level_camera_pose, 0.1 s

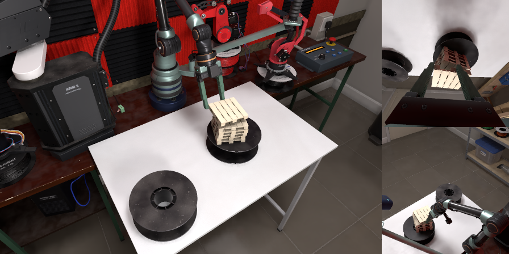R 83 579 717, 21 93 -30, 86 -3 50, 57. Camera 758, 0 70 71, 100 0 0
R521645429521593470586497550057

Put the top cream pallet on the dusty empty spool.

R515642420517593468591497541051
